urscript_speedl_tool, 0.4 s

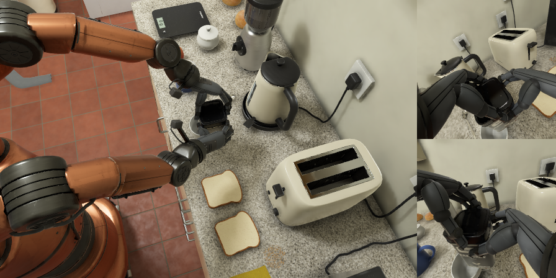R 32 752 439, -3 52 86, 100 0 3, 66, tips 10 0 105, 18 79 106, 4 80 106, -11 76 103. L 32 719 454, 12 90 -41, -97 3 -22, 75, tips 13 8 104, 16 -80 105, 2 -80 105, -11 -81 102. Camera 921, 2 89 46, 100 -3 0

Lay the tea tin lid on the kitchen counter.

speedl(in_tool([-0.008, -0.001, 0.004, 0.00, 0.00, 0.00]), a=5) # right
rq_move(92) # right
set_thumb([0.000, 0.000, 0.000]) # right
set_index([0.000, 0.000, 0.000]) # right
set_middle([0.000, 0.000, 0.000]) # right
set_ring([0.000, 0.000, 0.000]) # right
speedl(in_tool([0.008, 0.001, -0.017, 0.05, 0.00, 0.03]), a=5) # left
rq_move(65) # left
set_thumb([0.000, 0.000, 0.000]) # left
set_index([0.000, 0.000, 0.000]) # left
set_middle([0.000, 0.000, 0.000]) # left
set_ring([0.000, 0.000, 0.000]) # left
